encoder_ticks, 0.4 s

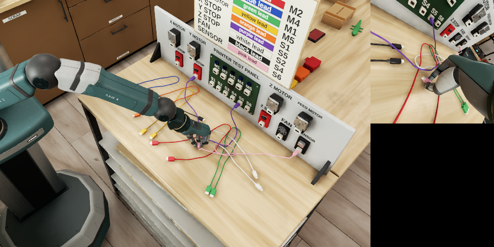R joints -47 54 69 20 -5, 550 536 15, 4 -3 -100, 64 77 0, 0, tips 16 36 124, 16 58 125, 7 44 65. Torso joints 610. Base. Camera 1023 33 1009, -45 42 -78, 69 73 -1
1518,2658,2837,2277,1997,0,16,36,124,16,58,125,7,44,65,610,0,0,2048

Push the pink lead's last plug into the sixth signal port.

1504,2622,2916,2205,1782,0,16,40,123,16,55,124,7,44,66,610,0,0,2048
